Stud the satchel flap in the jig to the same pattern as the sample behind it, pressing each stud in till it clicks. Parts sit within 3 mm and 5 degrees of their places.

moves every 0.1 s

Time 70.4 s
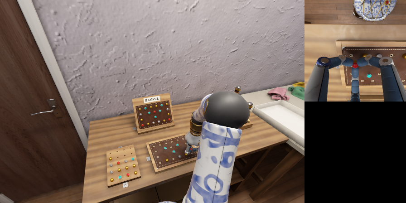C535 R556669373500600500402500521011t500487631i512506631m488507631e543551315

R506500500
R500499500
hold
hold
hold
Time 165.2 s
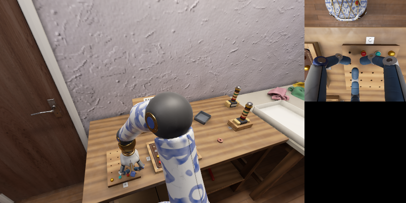C535 R471669343500600500402500521024t500480633i518510633m483510633e508545304

R487502488
hold
R500500500
hold
R500501500
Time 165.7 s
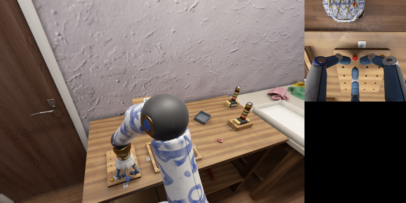C535 R467670340500600500402500521024t500480633i518510633m483510633e506545303

R500509500
R500517500
R500517500
R501512500t500504500i498499500m503499500
R501507500t500506500i496498500m505497500
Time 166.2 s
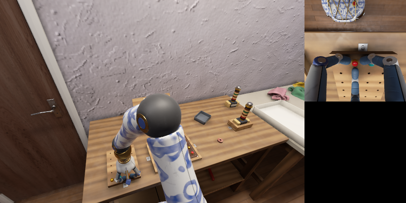C535 R467677340500600500402500521024t500480633i518510632m483510633e503548307

R500503500i496498500
Rt500504500i496498500m505497500
Rt500504500i496498500m504498500
Rt500499500i498499500m501500500
Rt500502497i495497496m505497496
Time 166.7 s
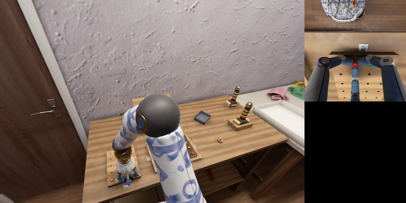C535 R467677340500600500402500521013t500486633i513508633m488507633e503548308

Rt500506495i491494493m510494493
Rt500510493i487493490m513493490
R500497500i488494491
R500493500t500508495
R500486500
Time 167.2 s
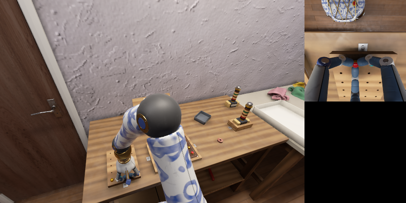C535 R467675340500600500402500521011t500487631i513507632m489506632e503548307

R502480501
R510482507
R519488514
R529494520
R535497525
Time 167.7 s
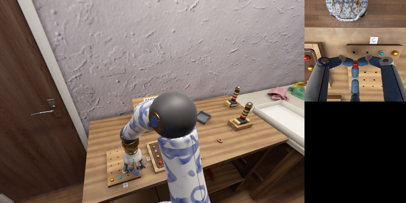C535 R475668345500600500402500521011t500487631i513507632m489506632e510544304

R538498527
R538499526
R539499526
R538499527
R538500527
